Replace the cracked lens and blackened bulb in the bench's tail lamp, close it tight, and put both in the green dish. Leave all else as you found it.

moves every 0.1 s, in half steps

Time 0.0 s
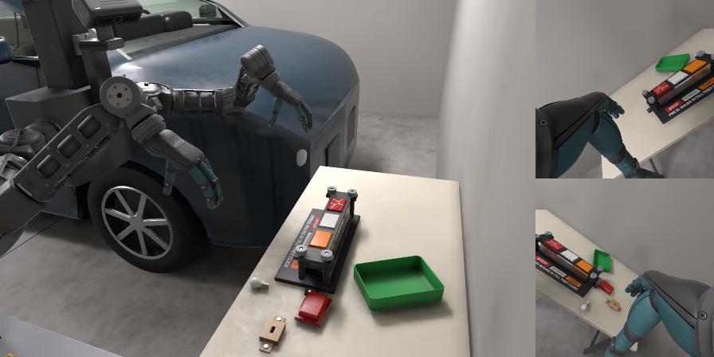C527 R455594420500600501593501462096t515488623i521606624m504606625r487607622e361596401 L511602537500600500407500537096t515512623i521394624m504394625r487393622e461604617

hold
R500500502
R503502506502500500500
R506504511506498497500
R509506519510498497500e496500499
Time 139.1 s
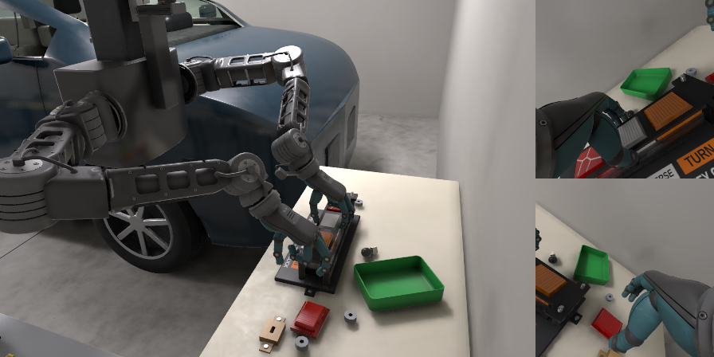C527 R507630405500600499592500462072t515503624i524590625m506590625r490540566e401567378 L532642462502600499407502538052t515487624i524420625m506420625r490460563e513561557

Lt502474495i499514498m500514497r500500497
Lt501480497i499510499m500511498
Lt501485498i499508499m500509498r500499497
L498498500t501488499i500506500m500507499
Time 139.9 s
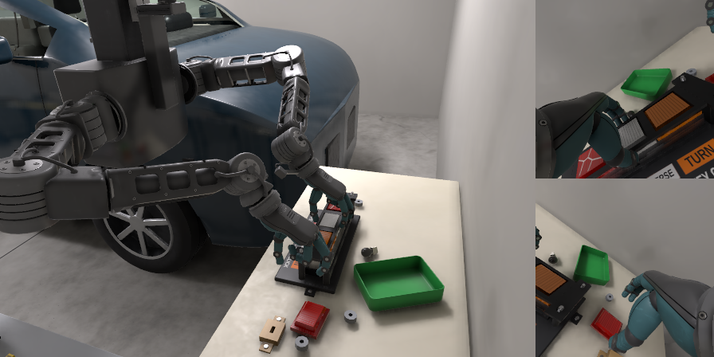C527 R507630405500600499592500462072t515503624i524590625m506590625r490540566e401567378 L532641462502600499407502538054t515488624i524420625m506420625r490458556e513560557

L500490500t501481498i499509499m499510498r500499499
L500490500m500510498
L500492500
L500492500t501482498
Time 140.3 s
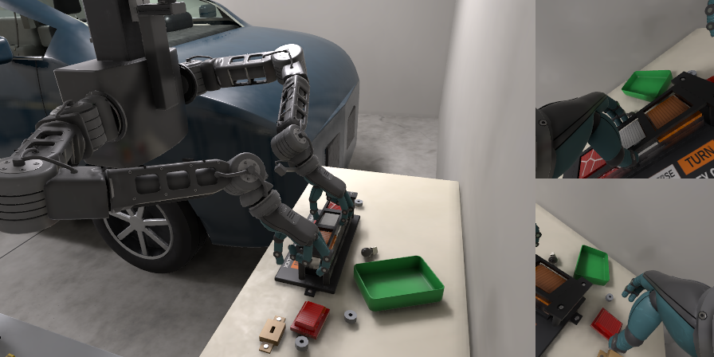C527 R507630405500600499592500462072t515503624i524590625m506590625r490540566e401567378 L532640462502600499407502538053t515488624i523420625m507420625r490457556e513560557

L500492500
L500492500
L500494500
Lt501483498i500508499m500509498
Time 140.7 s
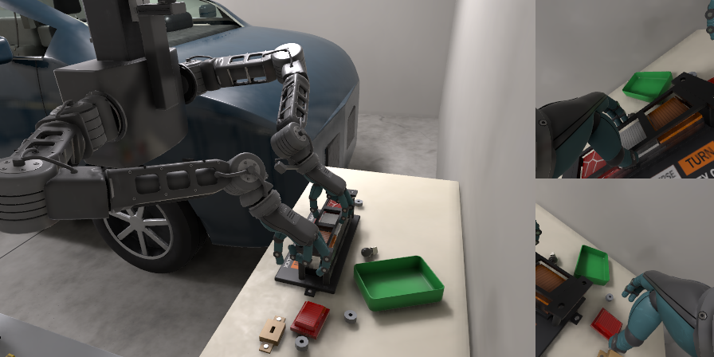C527 R507630405500600499592500462072t515503624i524590625m506590625r490540566e401567378 L532638462502600499407502538053t515488624i523420625m507420625r490457556e513559558

L500498500
hold
Lt501484498
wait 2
R500500500500498500500 L500488500504500501500
R501500504 L502474500506500501500
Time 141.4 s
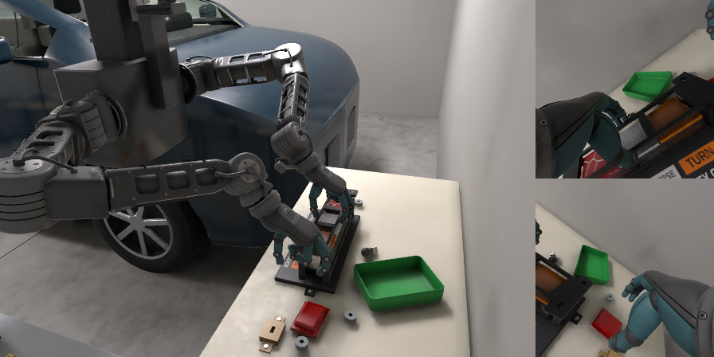C527 R507630405500600499593500462072t515503624i524590625m506590625r490540566e401567378 L532637462502600500407502538053t515488624i524420625m507420625r490457556e513559557

R509500521 L511456507506500501500e497470505
R519502548 L523452521
R531504578e563494515 L553464549
R538506598e578498521 L579488574
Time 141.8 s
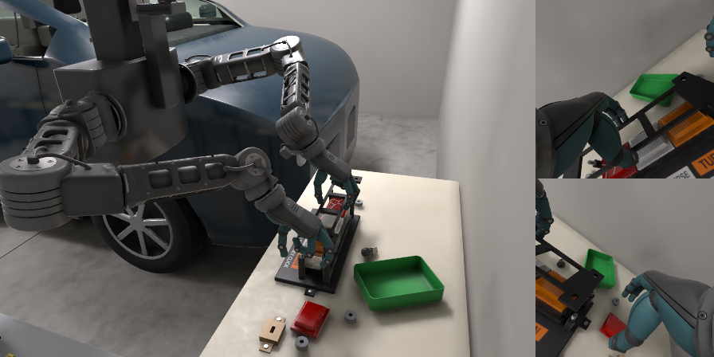C527 R510631414500600499593500462072t515503624i524590625m506590625r490540566e408567380 L537629467502600503407500538053t515488624i524420625m507420625r490457556e513554562

R544504607500500498500e585498528 L596500589
R544506609e592504537 L598500591
R544504609e589502542 L598500591
R544504609e590504550 L598498589
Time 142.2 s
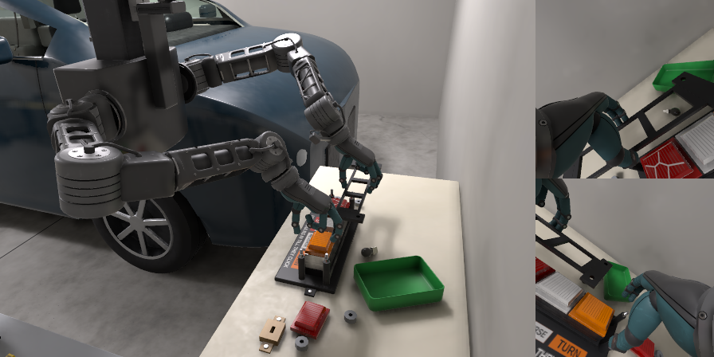C527 R519631436501600499593499462072t515503624i524590625m506590625r490540566e426567387 L557629486501600503407500538053t515488624i524420625m507420625r490457556e514554579

R542506609500500498500e585506557 L596506589
R542504609e581504561 L591514584
R542504609e581506569 L579542574
R544504607e575506574 L567564559
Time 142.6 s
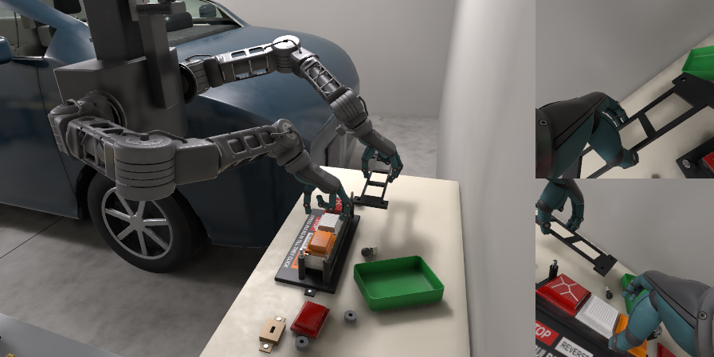C527 R527633459501600499593498462072t515503624i524590625m506590625r490540566e444568401 L575633503501600503407500538053t515488624i524420625m507420625r490457556e513558589

R538506600e567508575 L558580552
R535506588502500498500e554508569 L553582549e499528504
R525508563 L549578546e503538495
R515510536 L544566538
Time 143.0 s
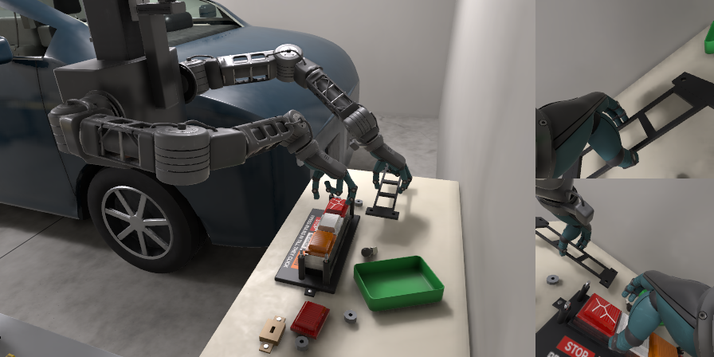C527 R535634477502600499593498462072t515503624i524590625m506590625r490540566e455570415 L587649514501600503407500538053t515488624i524420625m507420625r490457556e513566589

R506510513 L532554528
R501502504 L521532517498500498500
R500500502 L511516508t502484499i499507500
hold
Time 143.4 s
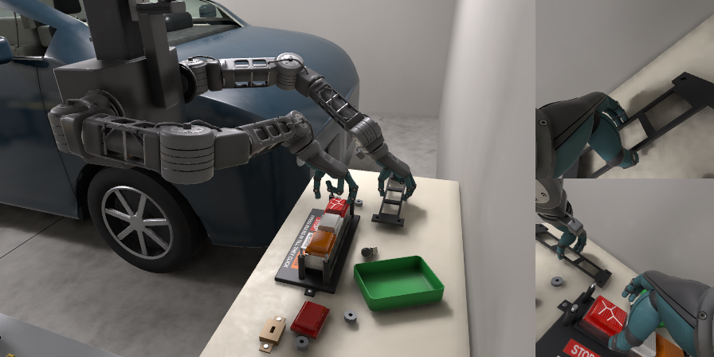C527 R535635479502600499593498462072t515503624i524590625m506590625r490540566e456570417 L592657519502600503407501538053t515488624i524420625m507420625r490457556e514571589

hold
R500500500 Lt501483498i499508499m499509498
Lt501482497i499509499
hold
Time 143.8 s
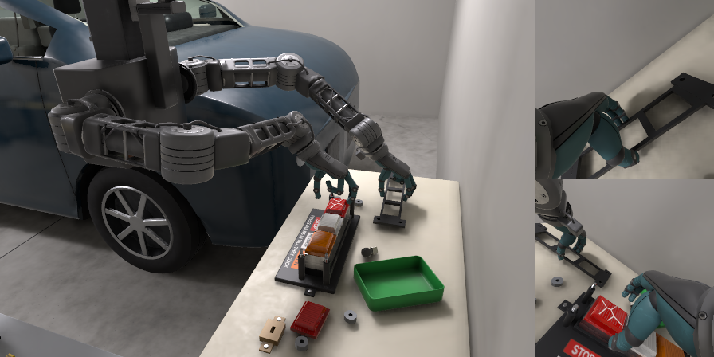C527 R535635479502600499593498462072t515503624i524590625m506590625r490540566e457571417 L592657519502600503407501538053t516488625i523420625m506420625r490457556e514571589

R502502502t500502500i500499500
R507516505t500507500i499497500m500497500
R512530510t500502500i500499500m501500500
R512540510i500499500m500499500 Lt500484498i499508499m500508498
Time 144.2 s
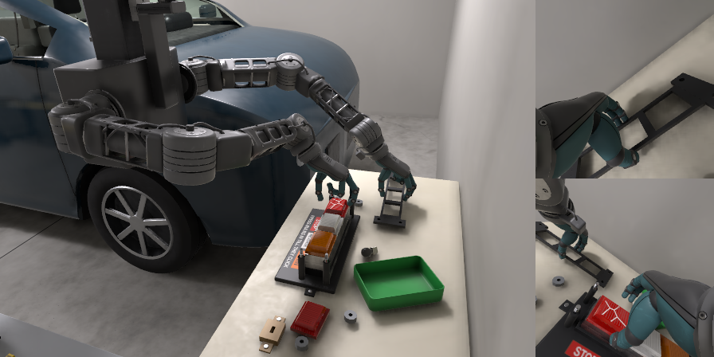C527 R537638480502600499593498462066t515507624i524588625m506589625r490540566e457572418 L592657519502600503407501538053t516488624i523420625m506421625r490457556e514571589

R509540507
R504536501
R502530500
R500518500
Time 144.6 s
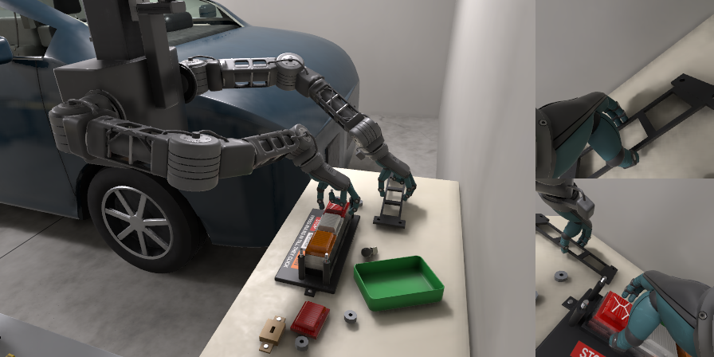C527 R538646481502600499593498462067t515506624i524588625m506589625r490540566e458577420 L592657519502600503407501538053t516488624i523420625m506421625r490457556e514571589

R500506500
hold
hold
Rt500506500i500494500m500495500
hold
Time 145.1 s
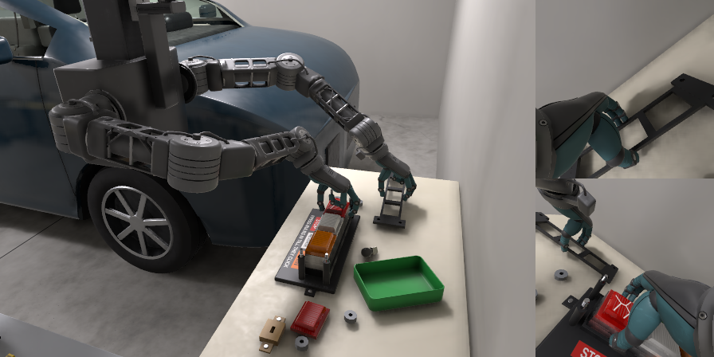C527 R538646481502600499593498462065t515507624i524587625m506588625r490540566e458577421 L592657519502600503407501538053t516488624i523420625m506421625r490457556e514571589

Ri500495500m500495500
R500500500498502500500t500504500i500496500m500495500 Lt499484499m500508499
Rt500507500m500497500
R500500500500500500500t501522497i499489499m500491498r500500498
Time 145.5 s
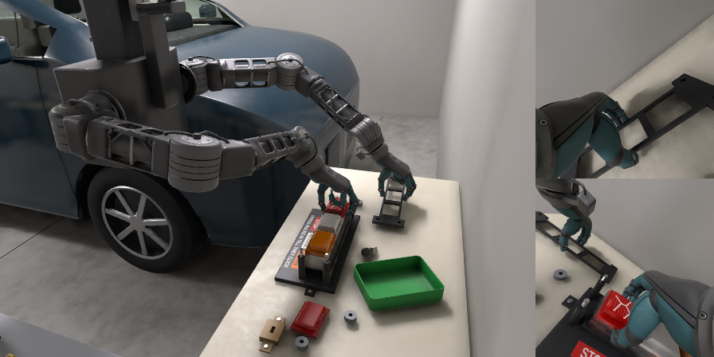C527 R538646481502600498592497462055t515512624i524582625m506582625r490540566e458577421 L592657519502600503407501538053t514489624i523421625m507421625r490457556e514571589

R500500500t503536492i498482498m500485496r500500497 Lt501483498i500507499
Ri498482497m500484496
Rt503531493r500500497
Rt502525495i499486498m500488498r500500497
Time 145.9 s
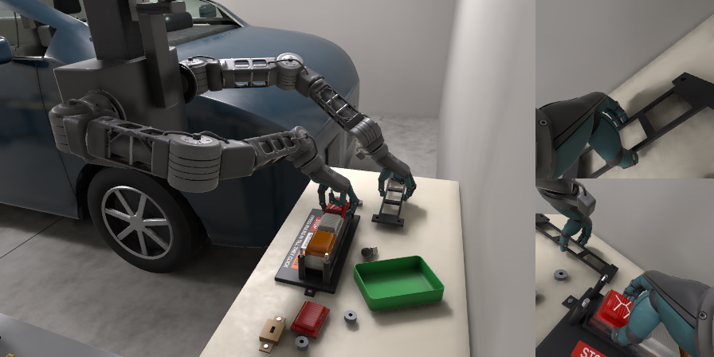C527 R538646481502600499592497462052t515514624i523581625m506581625r490540562e458577421 L592657519502600503407501538053t514488625i524420625m507420626r490457556e514571589

Rt501518497i500490499m500492499
R500498500t501512499i500493500m500495500r500500497
R500492500t501509499i500494500m500496500
R500474500t500507500i499495500m500497500r500501497e502478498
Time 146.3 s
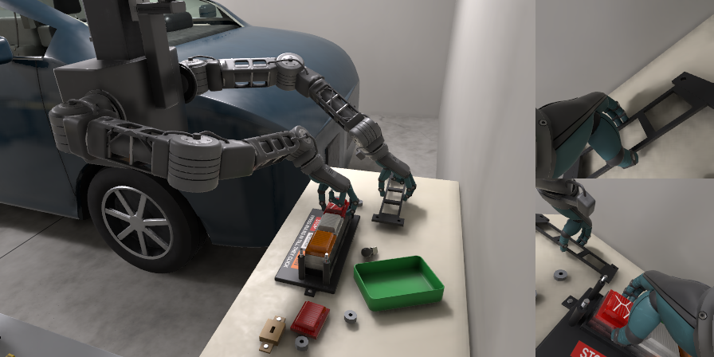C527 R538646481502600499592497462053t515513624i524581626m506582625r490540559e458577421 L592657519502600503407501538053t514488625i524420625m507420626r490457556e514571589

R502454498t500506499r500501499e499474494
R503444481t501510499m500496499r500502499e494474485
R505450461t501515498i499493499m500494498e484474470
R510468426t501518498i499491499m500492498e473478455
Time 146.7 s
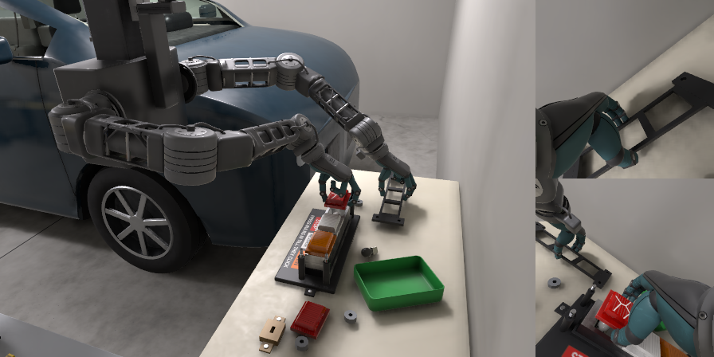C527 R538636477502600499592497462053t515512624i524581626m506581625r490542557e457571417 L592657519502600503407501538053t514488625i524420625m507420626r490457556e514571589

R514484399r499501499e462488443
R516496383m500493499e457496441
R515498381t501516498e458496445
R515500381 Le502500498
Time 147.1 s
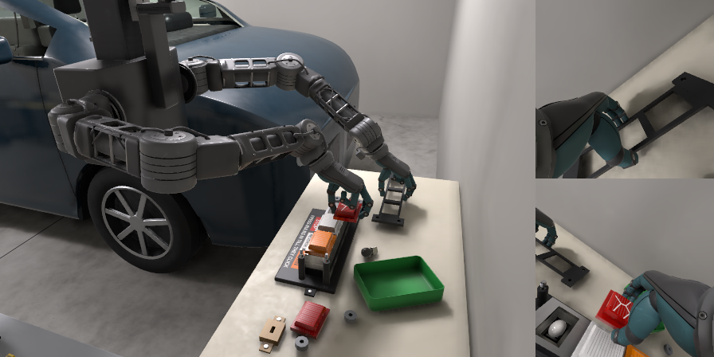C527 R541634455502600499592498462053t515513624i524581625m506581625r489543556e449569406 L592657519502600503407501538053t514488625i524420625m507420626r490457556e514572589

R515502381t501515498i500492499m499494499
R515506381
R515516381t501514498i500493499
R514524383 Lt502483498m499509498
